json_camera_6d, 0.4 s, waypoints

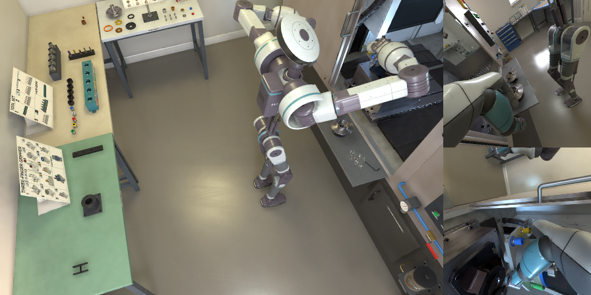R 992 -581 2013, 74 16 66, -41 -67 62, 112, tips 23 14 156, 38 178 119, 2 116 153. L 606 -597 2247, 6 52 85, -34 -79 51, 19, tips 22 -31 153, 23 -85 155, 9 -55 93. Base. Camera 1805, -5 -53 -84
{"right": {"position": [0.992, -0.581, 2.013], "rotation": [-0.538, 0.727, 0.426, -0.408, -0.667, 0.623], "gripper": 0.112, "thumb": [0.023, 0.014, 0.156], "index": [0.038, 0.178, 0.119], "middle": [0.002, 0.116, 0.153]}, "left": {"position": [0.606, -0.597, 2.247], "rotation": [-0.940, 0.316, -0.131, -0.337, -0.790, 0.511], "gripper": 0.019, "thumb": [0.022, -0.031, 0.153], "index": [0.023, -0.085, 0.155], "middle": [0.009, -0.055, 0.093]}, "base": [0.000, 0.000, 0.000]}

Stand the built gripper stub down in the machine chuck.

{"right": {"position": [1.044, -0.593, 2.011], "rotation": [-0.540, 0.727, 0.424, -0.404, -0.666, 0.628], "gripper": 0.097, "thumb": [0.015, 0.026, 0.154], "index": [0.038, 0.178, 0.119], "middle": [0.001, 0.103, 0.152]}, "left": {"position": [0.605, -0.597, 2.247], "rotation": [-0.939, 0.317, -0.130, -0.337, -0.790, 0.512], "gripper": 0.019, "thumb": [0.022, -0.031, 0.153], "index": [0.022, -0.085, 0.154], "middle": [0.009, -0.055, 0.093]}, "base": [0.000, 0.000, 0.000]}
